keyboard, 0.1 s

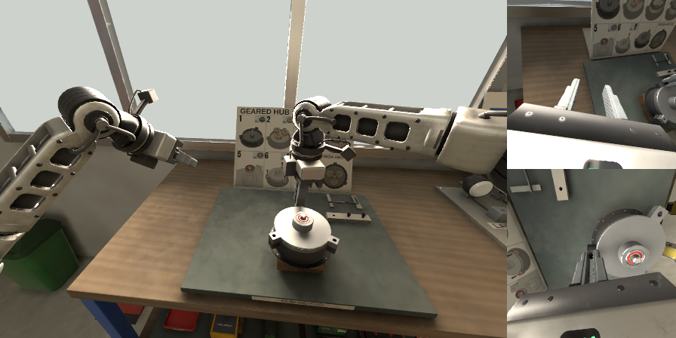R 113 313 387, 0 100 0, 7 0 -100, 8. L -169 225 425, 34 71 62, 88 0 -48, 44. Base. Camera 440, 0 51 86, 100 0 0

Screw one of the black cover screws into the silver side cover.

R> e11 x8
